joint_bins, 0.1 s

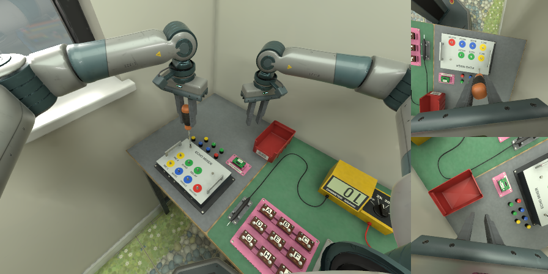R joints 85 51 -88 103 -94 88 -128, 605 -312 124, 1 0 -100, 1 100 0, 30. L joints 91 9 -86 91 -90 94 -137, 587 -52 194, 0 0 -100, 62 79 0, 29. Torso joints 707. Base. Head -12 49. Camera 133 -18 629, 64 -13 -76, -21 -98 0

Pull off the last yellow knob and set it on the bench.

128 128 128 128 128 128 128 59 128 128 128 128 128 128 128 0 128 128 128 128 128 128
